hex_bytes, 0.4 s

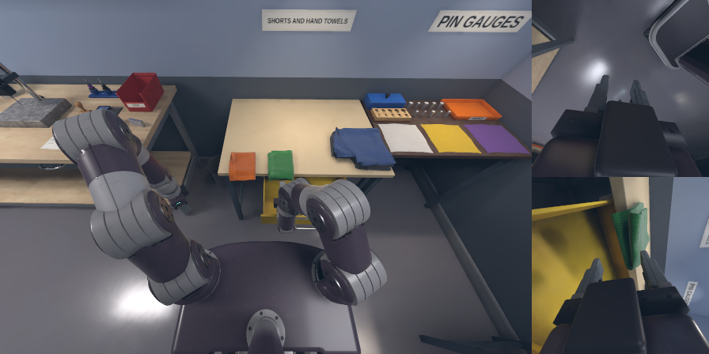R 83 794 455, -1 32 95, 3 -95 32, 69. L -348 701 323, 0 100 1, 58 1 -82, 41. Base. Head 0 56. Camera 1594, 0 83 56, 100 0 0

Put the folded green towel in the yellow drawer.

7E486990D78F7EB7B731C800800800800800800911800800800800800
